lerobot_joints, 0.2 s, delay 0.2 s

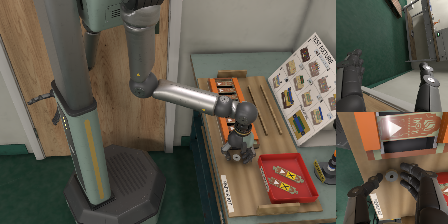R joints -3 -4 47 96 8 -88 -27, 313 -510 810, 3 -3 -100, 88 -47 4, 39, tips 0 -29 145, 23 28 147, 0 28 147, -23 27 146. L joints 5 -6 120 33 58 4 -150, -218 253 655, -87 -17 -47, -50 39 77, 126, tips 0 76 145, 23 -74 147, 0 -74 147, -23 -74 147. Torso joints 903. Base. Camera -353 -1021 1845, 39 58 -71, 85 -53 3
{"right_j1.pos": -3.5, "right_j2.pos": -4.5, "right_j3.pos": 47.4, "right_j4.pos": 96.4, "right_j5.pos": 7.5, "right_j6.pos": -88.1, "right_j7.pos": -26.9, "right_grip.pos": 31, "right_thumb_x.pos": 0.0, "right_thumb_y.pos": -29.3, "right_thumb_z.pos": 144.8, "right_index_x.pos": 23.0, "right_index_y.pos": 27.8, "right_index_z.pos": 146.5, "right_middle_x.pos": 0.0, "right_middle_y.pos": 27.7, "right_middle_z.pos": 146.7, "right_ring_x.pos": -23.0, "right_ring_y.pos": 27.3, "right_ring_z.pos": 146.3, "left_j1.pos": 5.4, "left_j2.pos": -5.7, "left_j3.pos": 120.1, "left_j4.pos": 32.8, "left_j5.pos": 58.5, "left_j6.pos": 4.0, "left_j7.pos": -150.1, "left_grip.pos": 100, "left_thumb_x.pos": 0.0, "left_thumb_y.pos": 75.7, "left_thumb_z.pos": 144.9, "left_index_x.pos": 23.0, "left_index_y.pos": -74.1, "left_index_z.pos": 146.5, "left_middle_x.pos": 0.0, "left_middle_y.pos": -74.1, "left_middle_z.pos": 146.5, "left_ring_x.pos": -23.0, "left_ring_y.pos": -74.1, "left_ring_z.pos": 146.5, "t1.pos": 903.2, "forward.pos": 0.0, "left.pos": 0.0, "turn_left.pos": 0.0}

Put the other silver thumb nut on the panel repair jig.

{"right_j1.pos": -3.5, "right_j2.pos": -4.6, "right_j3.pos": 47.5, "right_j4.pos": 96.4, "right_j5.pos": 7.5, "right_j6.pos": -87.9, "right_j7.pos": -26.9, "right_grip.pos": 23, "right_thumb_x.pos": 0.0, "right_thumb_y.pos": -22.7, "right_thumb_z.pos": 144.8, "right_index_x.pos": 23.0, "right_index_y.pos": 21.1, "right_index_z.pos": 146.5, "right_middle_x.pos": 0.0, "right_middle_y.pos": 20.5, "right_middle_z.pos": 146.7, "right_ring_x.pos": -23.0, "right_ring_y.pos": 20.7, "right_ring_z.pos": 146.3, "left_j1.pos": 5.4, "left_j2.pos": -5.7, "left_j3.pos": 120.1, "left_j4.pos": 32.7, "left_j5.pos": 58.5, "left_j6.pos": 4.0, "left_j7.pos": -150.1, "left_grip.pos": 100, "left_thumb_x.pos": 0.0, "left_thumb_y.pos": 75.7, "left_thumb_z.pos": 144.9, "left_index_x.pos": 23.0, "left_index_y.pos": -74.1, "left_index_z.pos": 146.5, "left_middle_x.pos": 0.0, "left_middle_y.pos": -74.1, "left_middle_z.pos": 146.5, "left_ring_x.pos": -23.0, "left_ring_y.pos": -74.1, "left_ring_z.pos": 146.5, "t1.pos": 903.2, "forward.pos": -0.1, "left.pos": 0.1, "turn_left.pos": 0.0}
